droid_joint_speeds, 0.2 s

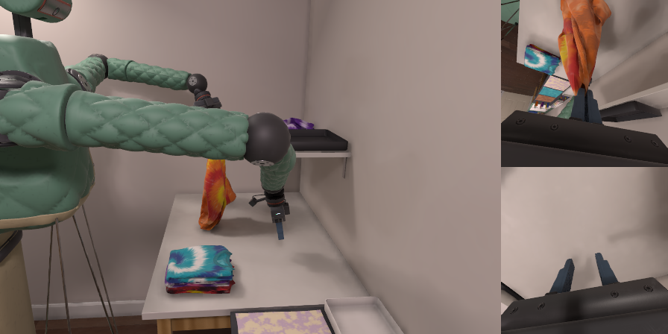R joints 86 8 -117 84 -103 60 -88, 790 140 872, 18 0 -98, 17 99 3, 40. L joints 28 100 -31 127 114 -50 -49, 582 449 1224, 33 -50 -80, 92 34 16, 3. Torso joints 824. Base. Camera 442 -1033 1472, 19 94 -27, 98 -19 2

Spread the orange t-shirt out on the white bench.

[0.00, 0.00, 0.00, 0.00, 0.00, 0.00, 0.00, 0.63, 0.32, 0.09, -0.02, 0.04, 0.45, -0.18, -0.35, 1.00, 0.001, 0.000, 0.000, 0.00]
